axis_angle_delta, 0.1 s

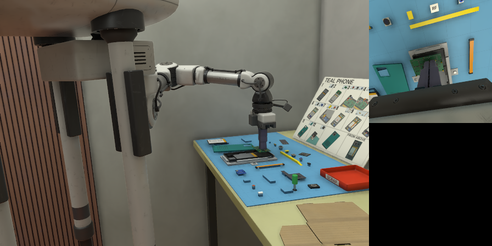R 660 -148 45, 1 0 -100, -60 -80 -1, 1. Base. Camera -228 -652 346, 69 69 -20, 70 -72 -6

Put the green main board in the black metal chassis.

position: -0.4 -0.5 -0.1; rotation: -0.27 0.92 0.26 0.4; gripper: 0.0
base: 0.0 0.0 0.0
